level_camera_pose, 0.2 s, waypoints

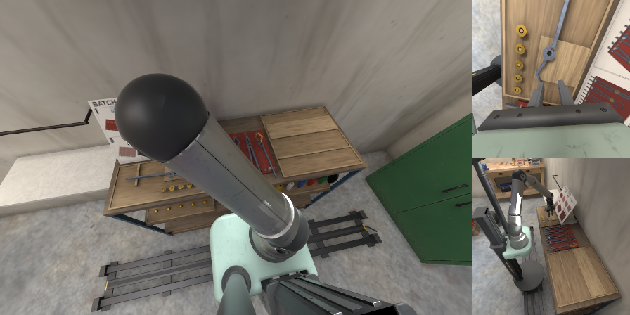R -253 602 348, 1 100 0, -49 1 87, 28. Base. Camera 685, 0 85 53, 100 0 0
R437651337501600500451501587028 B500500500

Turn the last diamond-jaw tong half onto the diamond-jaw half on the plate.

R427651334501600500466501594028
